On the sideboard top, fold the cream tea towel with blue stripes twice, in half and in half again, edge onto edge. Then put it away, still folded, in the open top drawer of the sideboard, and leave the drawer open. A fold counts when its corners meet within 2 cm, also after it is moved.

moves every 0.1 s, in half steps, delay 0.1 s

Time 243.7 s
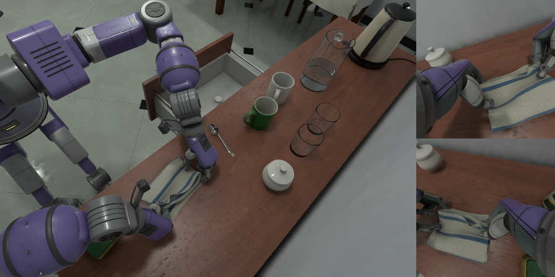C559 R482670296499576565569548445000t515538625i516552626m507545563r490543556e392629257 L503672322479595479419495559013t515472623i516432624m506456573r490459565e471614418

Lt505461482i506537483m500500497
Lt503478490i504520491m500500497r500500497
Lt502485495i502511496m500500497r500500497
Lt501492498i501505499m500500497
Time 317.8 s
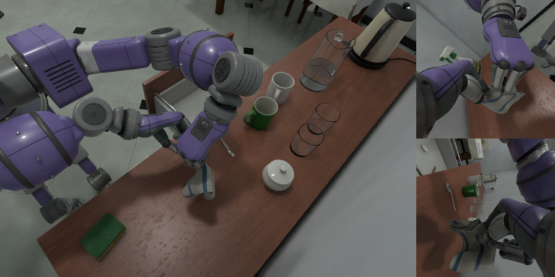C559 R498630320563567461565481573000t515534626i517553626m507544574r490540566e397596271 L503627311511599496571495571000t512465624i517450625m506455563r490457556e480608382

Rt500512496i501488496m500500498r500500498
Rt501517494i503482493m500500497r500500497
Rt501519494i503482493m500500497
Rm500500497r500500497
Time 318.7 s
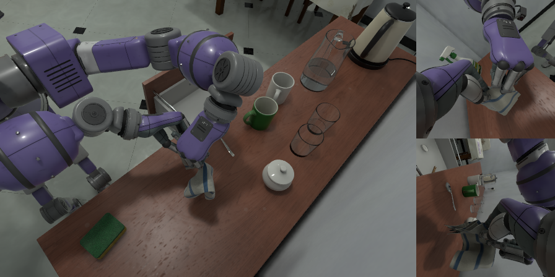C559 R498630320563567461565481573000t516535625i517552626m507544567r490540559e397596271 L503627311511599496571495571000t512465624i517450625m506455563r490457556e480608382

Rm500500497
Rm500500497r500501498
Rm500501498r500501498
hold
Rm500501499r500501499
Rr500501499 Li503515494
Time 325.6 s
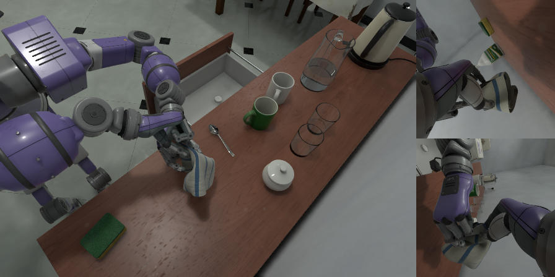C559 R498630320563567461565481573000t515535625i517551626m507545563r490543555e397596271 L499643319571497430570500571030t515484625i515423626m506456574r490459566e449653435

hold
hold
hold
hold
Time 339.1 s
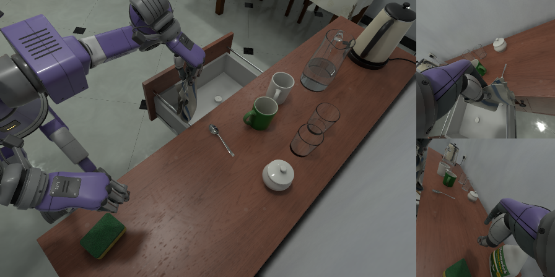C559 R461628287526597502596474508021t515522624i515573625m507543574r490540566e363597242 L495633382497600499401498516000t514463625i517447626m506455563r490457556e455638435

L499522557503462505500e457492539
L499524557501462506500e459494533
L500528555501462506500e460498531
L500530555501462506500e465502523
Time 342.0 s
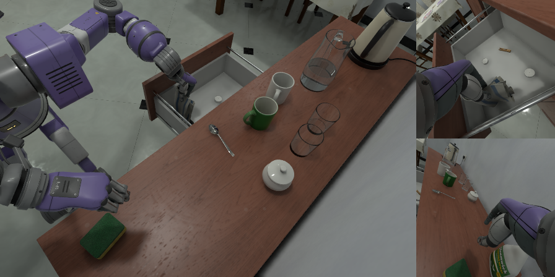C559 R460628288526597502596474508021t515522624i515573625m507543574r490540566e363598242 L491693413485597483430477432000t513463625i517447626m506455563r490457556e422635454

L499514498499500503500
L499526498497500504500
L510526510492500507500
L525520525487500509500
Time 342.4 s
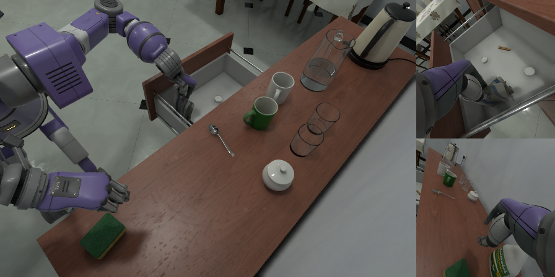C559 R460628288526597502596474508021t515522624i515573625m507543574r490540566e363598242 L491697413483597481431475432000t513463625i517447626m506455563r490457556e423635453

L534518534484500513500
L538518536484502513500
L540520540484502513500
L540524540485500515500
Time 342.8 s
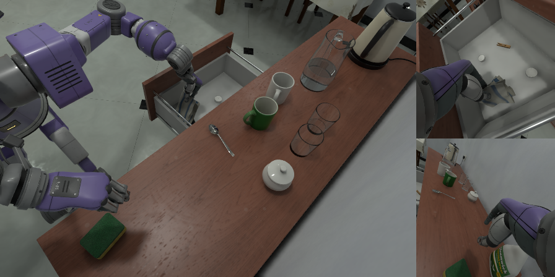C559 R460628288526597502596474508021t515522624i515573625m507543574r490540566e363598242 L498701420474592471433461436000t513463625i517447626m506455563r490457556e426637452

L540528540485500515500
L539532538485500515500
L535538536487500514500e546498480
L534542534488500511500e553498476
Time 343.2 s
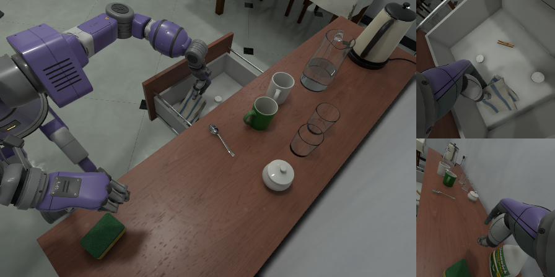C559 R460628288526597502596474508021t515522624i515573625m507543574r490540566e363597242 L505706427464585461438447442000t513463625i517447626m506455563r490457556e436637449

L531546531491500509500e548500474
L526544527494500506500e543504475
L520544521e538502477
L518544517
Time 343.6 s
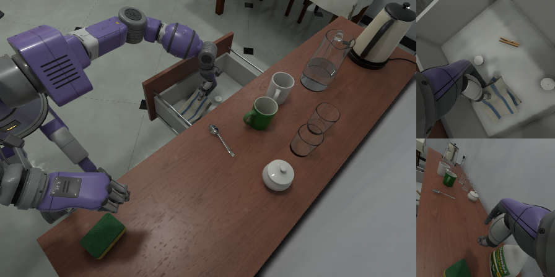C559 R460628288526597502596474508021t515522624i515573625m507543574r490540566e363598242 L511715433459579456442439446000t513463625i517447626m506455563r490457556e446638443

L515540515
L511534512
L507532508
L506530506
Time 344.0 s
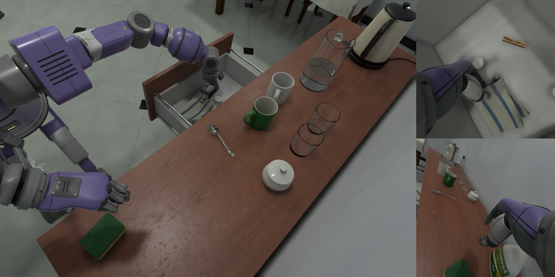C559 R460628288526597502596474508021t515522624i515573625m507543574r490540566e363598242 L514724436459580456442440446000t513463625i517447626m506455563r490457556e451639439

L506520503
hold
hold
L498500501
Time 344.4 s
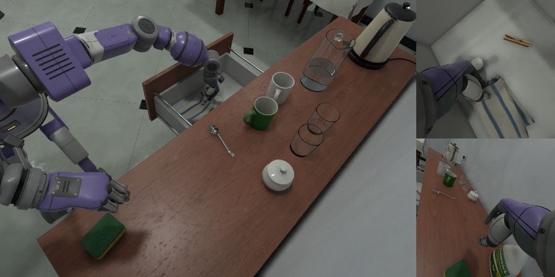C559 R460628288526597502596474508021t515522624i515573625m507543574r490540566e363598242 L515727437459580456442440445000t513463625i517447626m506455563r490457556e453640437

hold
hold
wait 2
L501500502t503488496i501510496m500501503r500501502
L504498503t502501498i499497499m500501506r500501505
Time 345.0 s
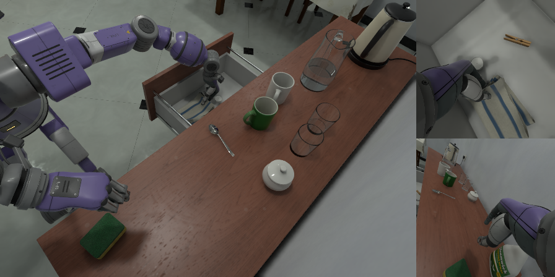C559 R460628288526597502596474508021t515522624i515573625m507543574r490540566e363598242 L515727437459580456442440445000t513463625i517447626m506455563r490457556e453640438

L506496503502500499500t502509499i498487499m500501510r500502509
L508494507504500498500t502511499i498486499m500500509r500502508
L510494510504500495500t501510500i499487499r500501505
L511492512506500494500t500505500i499495500r500500502
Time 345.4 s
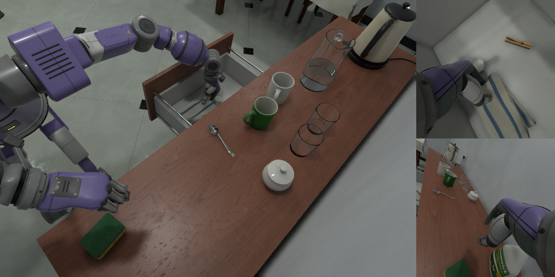C559 R460628288526597502596474508021t515522624i515573625m507543574r490540566e363598242 L516726438461581457441442444013t515473624i515433625m506456574r490460565e453639437

L512490514506500494500t500501500
L514486513507500492500i500501501
L514484513507500492500
L509478509506500494500
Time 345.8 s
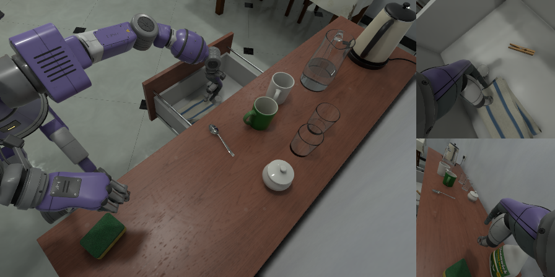C559 R460628288526597502596474508021t515522624i515573625m507543574r490540566e363598242 L519723441465585461438448441015t515474624i515432626m506456574r490459566e452638438

L504468503506500494500
L492454498508500493500
L482444492509498495500
L465448478509498495500
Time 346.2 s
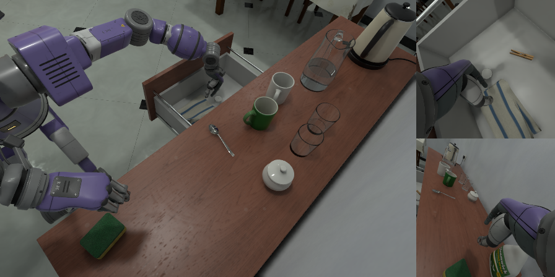C559 R460628288526597502596474508021t515522624i515573625m507543574r490540566e363598242 L518715441469589466436454439015t515474624i515433626m506456574r490459566e445636443

L452460462507500496500
L442472452505500497500e444490530
L440482448504500500500
L441488450
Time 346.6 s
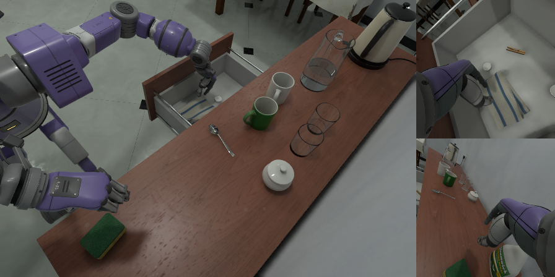C559 R460628288526597502596474508021t515522624i515573625m507543574r490540566e363597242 L507708432471591471435459436015t515474624i515433626m506456574r490459566e434635450

L449490457500500500500
L471494475500500500500
hold
L499500498
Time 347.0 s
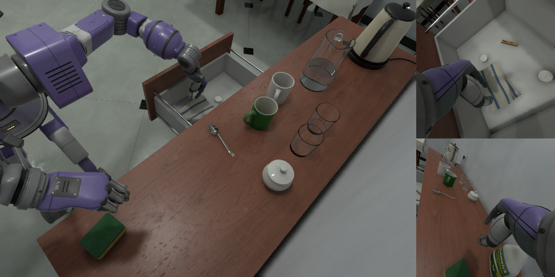C559 R460628288526597502596474508021t515522624i515573625m507543574r490540566e363598242 L500707427471592472435460436015t515474624i515433626m506456574r490459566e429635452

hold
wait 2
Li504504500
Li505518494
Li504518494
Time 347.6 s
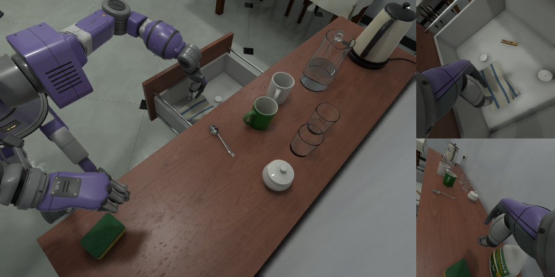C559 R460628288526597502596474508021t515522624i515573625m507543574r490540566e363598242 L500707426471591471435459436014t515474624i517435626m506456574r490459566e429635452

Li502518493
Li500516490
Li499513491
Li499509493
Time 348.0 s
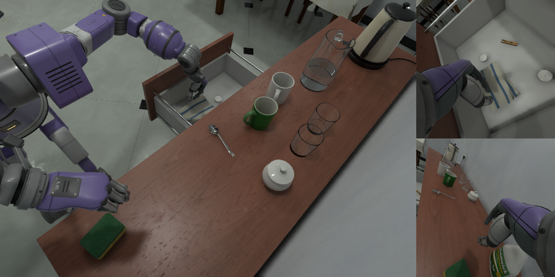C559 R460628288526597502596474508021t515522624i515573625m507543574r490540566e363598242 L500707426471591471435459436001t515474624i520459615m506456574r490459566e429635452

Li499505494
Li500503494
Li500503495
Li500503494
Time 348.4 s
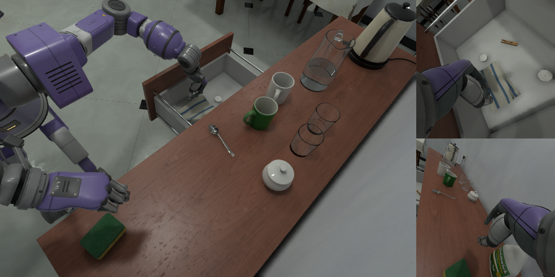C559 R460628288526597502596474508021t515522624i515573625m507543574r490540566e363598242 L500707426471591471435459436000t515474624i519466607m506456574r490459566e429635452

Li500503494
L498504501503500501500i500502494
L485520506510502501500i500502494
L473540510517502502500i500501494
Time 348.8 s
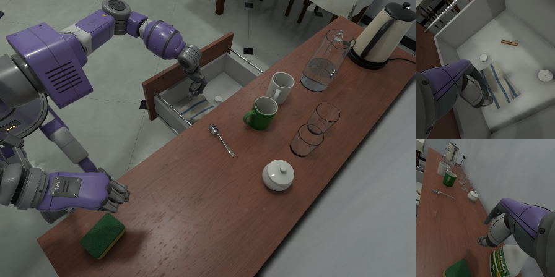C559 R460628288526597502596474508021t515522624i515573625m507543574r490540566e363598242 L500707427471592473435460435000t515474624i519469600m506456574r490459566e429635452

L466550514522502504500i500501494
L465552515522502504500i500501494
L466548514520500503500i500501494
L473544510517500502500i500500494e512496496
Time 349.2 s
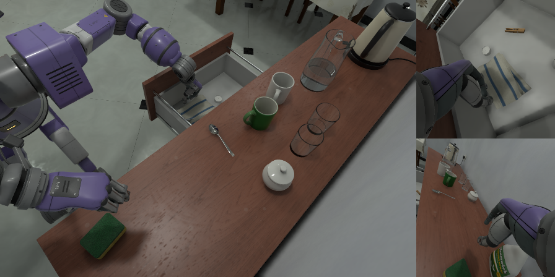C559 R460628288526597502596474508021t515522624i515573625m507543574r490540566e363598242 L493718430468594487435469431000t515474624i519470593m506456574r490459566e429635452

L481538508i500500494e517498493
L491532505505500502500i500500494e513500495
L494528501i500499494e512500496
L496526500i500499494e512502496
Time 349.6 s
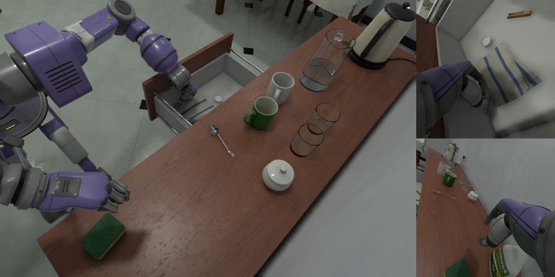C559 R460628288526597502596474508021t515522624i515573625m507543574r490540566e363598242 L489725432467594494435473429000t515474624i520470585m506456574r490459566e433634450

L497524499i500499495e507506496
L501522497i500498495e509506495
L506512494i500498495
L508506493i500498495
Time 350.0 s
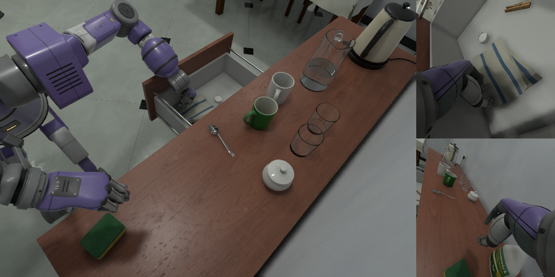C559 R460628288526597502596474508021t515522624i515573625m507543574r490540566e363597242 L489730431467594494435473429000t515474624i520468578m506456574r490459566e435635449

L509500491i500498495
L509500491i500498496
L509500491
L510500493
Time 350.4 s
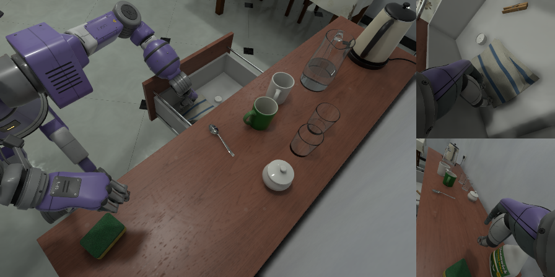C559 R460628288526597502596474508021t515522624i515573625m507543574r490540566e363597242 L491730430467594494435473429000t515474624i520465572m506456574r490459566e437635448

L506500494
hold
hold
hold
L503504496497500504500
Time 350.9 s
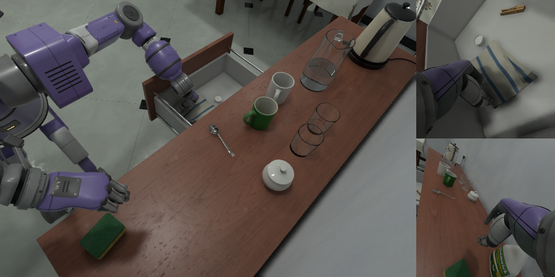C559 R460628288526597502596474508021t515522624i515573625m507543574r490540566e363597242 L492730429467594494435473429000t515474624i520465572m506456574r490459566e438636448

L506508494498498508500
L506510494496498509500
L504510495498498508500
L503510496497498506500
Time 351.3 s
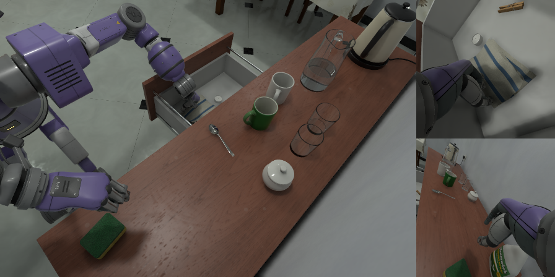C559 R461628287526597502596474508021t515522624i515573625m507543574r490540566e363597242 L493732428463592491438468429000t515474624i520465572m506456574r490459566e442636446

L503510496498500505500
L502506499499500503500
hold
L500502500
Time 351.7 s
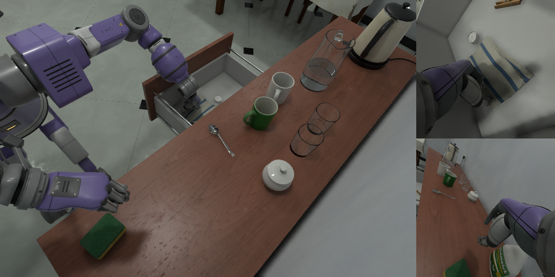C559 R460628287526597502596474508021t515522624i515573625m507543574r490540566e363597242 L493733427460591490439465429000t513474624i520465572m506456574r490459566e444636445

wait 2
L499492498
L501482497500500500500
L503478496
L503476496
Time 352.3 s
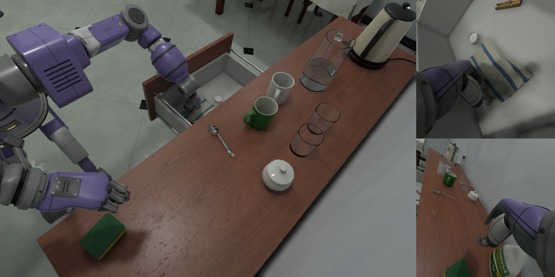C559 R460628288526597502596474508021t515522624i515573625m507543574r490540566e363598242 L493731427460591490439465429000t515474624i520465572m506456574r490459566e442636446

L509472491495500496500
L515470485492500493500
L518468479488500491500
L522466477488500491500e488498507
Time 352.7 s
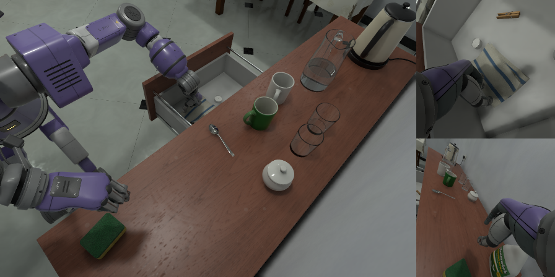C559 R460628288526597502596474508021t515522624i515573625m507543574r490540566e363597242 L496725424463592486438464430000t515474624i520465572m506456574r490459566e439636447

L522468477487500489500e489498506
L520472478488500491500
L513482486490500494500
hold
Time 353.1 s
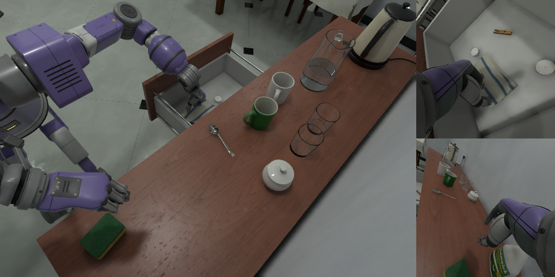C559 R460628288526597502596474508021t515522624i515573625m507543574r490540566e363598242 L500718419469593478435463433000t515474624i520465572m506456574r490459566e437636448

L500500500500500500500
hold
hold
L515510490493500492500
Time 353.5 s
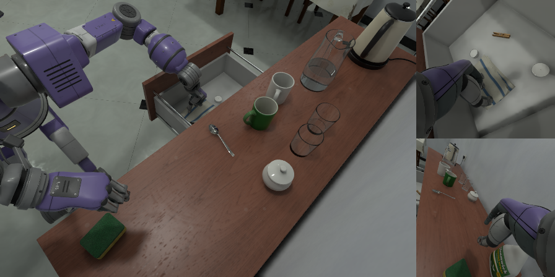C559 R460628288526597502596474508021t515522624i515573625m507543574r490540566e363598242 L500718419470593477435463434000t515474624i520465572m506456574r490459566e437636448

L529520482488500486500
L532526480487500484500
L529526482488500486500
L518526488493500490500
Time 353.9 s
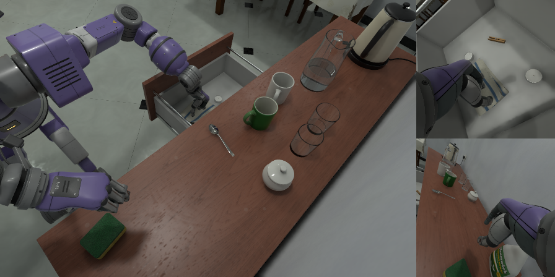C559 R460628288526597502596474508021t515522624i515573625m507543574r490540566e363598242 L506722415478593470432463437000t515474624i520465572m506456574r490459566e438638447

L510526493497498495500
L503524494
L503522494499500498500
L502520492
